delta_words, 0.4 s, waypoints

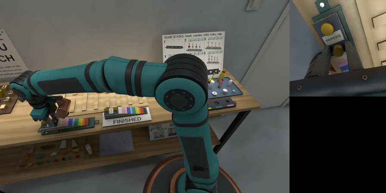R -415 608 433, 1 100 0, -1 0 100, 29. Camera 1448, 2 71 71, 100 -2 0

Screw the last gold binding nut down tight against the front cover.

R right 1 up 3 ccw 49
